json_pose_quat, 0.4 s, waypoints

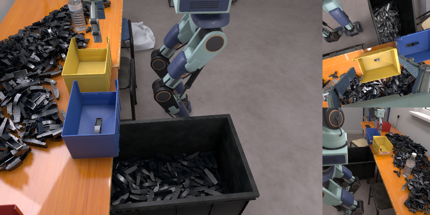R 384 337 933, 0 0 -100, 0 100 0, 138. Camera 241 1172 1431, -6 -68 -73, -100 7 2
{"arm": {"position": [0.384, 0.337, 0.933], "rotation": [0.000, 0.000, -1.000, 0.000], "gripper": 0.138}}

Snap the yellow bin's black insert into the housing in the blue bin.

{"arm": {"position": [0.417, 0.315, 0.914], "rotation": [0.000, -0.181, -0.983, 0.001], "gripper": 0.078}}
